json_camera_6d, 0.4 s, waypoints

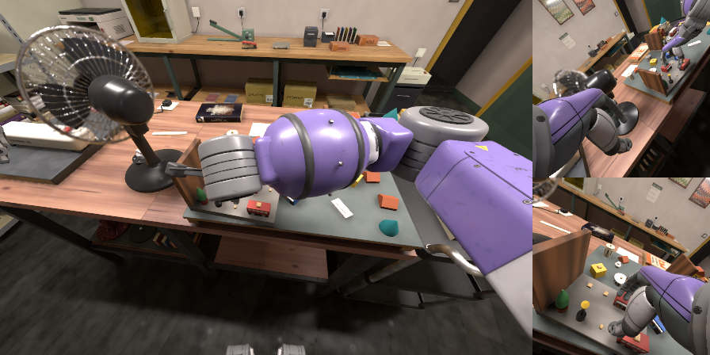R -63 27 435, -14 61 78, 22 -75 63, 49, tips 15 15 124, 24 79 125, 6 79 125, -10 40 66. L -431 -21 262, 0 66 75, -49 66 -58, 29, tips 15 -24 124, 24 -68 125, 6 -70 125, -10 -40 66. Base. Head 0 49. Camera 465, 0 -66 -75
{"right": {"position": [-0.063, 0.027, 0.435], "rotation": [-0.966, -0.259, 0.026, 0.217, -0.747, 0.628], "gripper": 0.049, "thumb": [0.015, 0.015, 0.124], "index": [0.024, 0.079, 0.125], "middle": [0.006, 0.079, 0.125], "ring": [-0.010, 0.040, 0.066]}, "left": {"position": [-0.431, -0.021, 0.262], "rotation": [0.874, 0.366, -0.320, -0.486, 0.657, -0.576], "gripper": 0.029, "thumb": [0.015, -0.024, 0.124], "index": [0.024, -0.068, 0.125], "middle": [0.006, -0.070, 0.125], "ring": [-0.010, -0.040, 0.066]}, "base": [0.000, 0.000, 0.000], "head": [-0.002, 0.849]}

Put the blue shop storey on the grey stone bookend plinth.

{"right": {"position": [0.033, 0.018, 0.449], "rotation": [-0.762, -0.637, 0.121, 0.592, -0.607, 0.530], "gripper": 0.049, "thumb": [0.015, 0.015, 0.124], "index": [0.024, 0.079, 0.125], "middle": [0.007, 0.079, 0.125], "ring": [-0.010, 0.040, 0.065]}, "left": {"position": [-0.431, -0.021, 0.262], "rotation": [0.874, 0.366, -0.319, -0.486, 0.657, -0.577], "gripper": 0.029, "thumb": [0.015, -0.024, 0.124], "index": [0.024, -0.069, 0.125], "middle": [0.006, -0.070, 0.125], "ring": [-0.010, -0.040, 0.066]}, "base": [0.000, 0.000, 0.000], "head": [-0.002, 0.848]}
